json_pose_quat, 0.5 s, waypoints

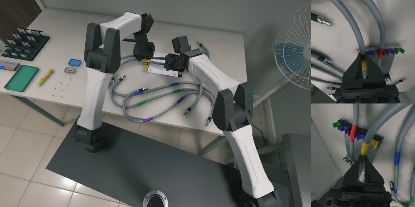R 577 94 76, 46 41 -79, -82 -14 -55, 12. L 555 311 77, 10 -9 -99, 98 16 9, 11. Camera 14 21 707, 44 16 -89, 34 -94 0
{"right": {"position": [0.577, 0.094, 0.076], "rotation": [0.322, -0.752, 0.572, -0.061], "gripper": 0.012}, "left": {"position": [0.555, 0.311, 0.077], "rotation": [0.069, 0.649, 0.757, 0.000], "gripper": 0.011}}

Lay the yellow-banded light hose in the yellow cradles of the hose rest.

{"right": {"position": [0.578, 0.094, 0.067], "rotation": [0.318, -0.753, 0.573, -0.059], "gripper": 0.002}, "left": {"position": [0.557, 0.311, 0.068], "rotation": [0.065, 0.649, 0.758, -0.003], "gripper": 0.007}}
